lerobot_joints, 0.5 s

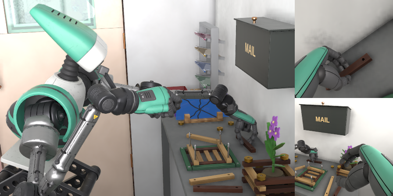R joints 29 58 37 123 101 -75 24, 481 -290 290, 24 66 -71, 90 13 42, 32, tips 15 23 124, 24 70 125, 6 70 125, -10 40 66, -21 39 60. L joints 91 21 -62 64 37 -75 49, 764 134 15, 1 0 -100, -98 -20 -1, 14, tips 15 -32 124, 24 -61 125, 6 -60 125, -9 -40 59, -21 -40 54. Torso joints 92. Base. Camera 552 -1305 641, -11 95 -29, 99 10 -4
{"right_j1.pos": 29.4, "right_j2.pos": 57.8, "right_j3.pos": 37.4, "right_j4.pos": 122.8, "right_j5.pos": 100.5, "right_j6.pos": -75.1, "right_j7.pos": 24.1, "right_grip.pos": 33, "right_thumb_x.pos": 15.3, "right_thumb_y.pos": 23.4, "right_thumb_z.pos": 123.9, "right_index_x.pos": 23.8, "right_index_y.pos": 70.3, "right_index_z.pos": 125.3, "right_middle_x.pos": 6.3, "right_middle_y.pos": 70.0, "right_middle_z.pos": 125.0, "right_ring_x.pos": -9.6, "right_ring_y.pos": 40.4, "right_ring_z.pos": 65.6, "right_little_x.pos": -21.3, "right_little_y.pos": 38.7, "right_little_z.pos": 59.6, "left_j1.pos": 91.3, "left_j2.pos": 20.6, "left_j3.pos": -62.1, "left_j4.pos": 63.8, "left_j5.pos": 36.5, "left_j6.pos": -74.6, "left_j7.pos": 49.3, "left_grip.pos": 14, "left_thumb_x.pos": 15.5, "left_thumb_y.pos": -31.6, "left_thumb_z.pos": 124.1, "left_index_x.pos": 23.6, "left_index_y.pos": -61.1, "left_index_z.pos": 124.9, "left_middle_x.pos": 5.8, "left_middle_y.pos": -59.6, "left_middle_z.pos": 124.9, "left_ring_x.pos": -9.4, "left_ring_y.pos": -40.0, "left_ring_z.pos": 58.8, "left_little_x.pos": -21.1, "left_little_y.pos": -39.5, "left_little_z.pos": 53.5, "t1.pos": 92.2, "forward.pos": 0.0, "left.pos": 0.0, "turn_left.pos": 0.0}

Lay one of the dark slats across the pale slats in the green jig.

{"right_j1.pos": 29.4, "right_j2.pos": 57.8, "right_j3.pos": 37.4, "right_j4.pos": 122.8, "right_j5.pos": 100.5, "right_j6.pos": -75.1, "right_j7.pos": 24.2, "right_grip.pos": 33, "right_thumb_x.pos": 15.4, "right_thumb_y.pos": 23.2, "right_thumb_z.pos": 123.9, "right_index_x.pos": 23.8, "right_index_y.pos": 69.7, "right_index_z.pos": 125.3, "right_middle_x.pos": 6.2, "right_middle_y.pos": 70.1, "right_middle_z.pos": 124.9, "right_ring_x.pos": -9.6, "right_ring_y.pos": 40.4, "right_ring_z.pos": 65.6, "right_little_x.pos": -21.2, "right_little_y.pos": 38.6, "right_little_z.pos": 59.6, "left_j1.pos": 93.5, "left_j2.pos": 22.5, "left_j3.pos": -59.6, "left_j4.pos": 67.9, "left_j5.pos": 40.3, "left_j6.pos": -78.2, "left_j7.pos": 44.0, "left_grip.pos": 0, "left_thumb_x.pos": 14.5, "left_thumb_y.pos": -38.6, "left_thumb_z.pos": 122.1, "left_index_x.pos": 22.9, "left_index_y.pos": -58.6, "left_index_z.pos": 123.9, "left_middle_x.pos": 5.9, "left_middle_y.pos": -55.1, "left_middle_z.pos": 122.9, "left_ring_x.pos": -9.9, "left_ring_y.pos": -41.4, "left_ring_z.pos": 56.6, "left_little_x.pos": -21.4, "left_little_y.pos": -41.5, "left_little_z.pos": 51.1, "t1.pos": 92.3, "forward.pos": 0.0, "left.pos": 0.0, "turn_left.pos": 0.0}
